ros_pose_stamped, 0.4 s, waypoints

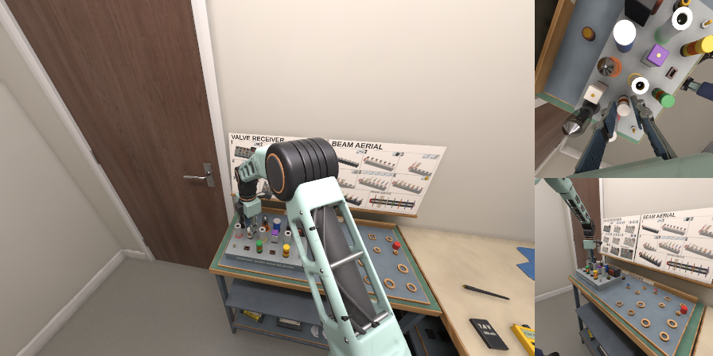R 508 317 106, 0 0 -100, -71 -71 0, 32. Base. Camera 8 151 713, 82 15 -55, 18 -98 0
pose: {position: {x: 0.5081, y: 0.3167, z: 0.1059}, orientation: {x: 0.924, y: -0.384, z: 0.000, w: 0.001}}
gripper: {position: 0.0322}
base: {forward: 0.0000, left: 0.0000, turn_left: 0.000}

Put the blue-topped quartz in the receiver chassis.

pose: {position: {x: 0.5105, y: 0.3058, z: 0.1529}, orientation: {x: 0.923, y: -0.385, z: 0.001, w: 0.000}}
base: {forward: -0.0001, left: -0.0001, turn_left: 0.000}
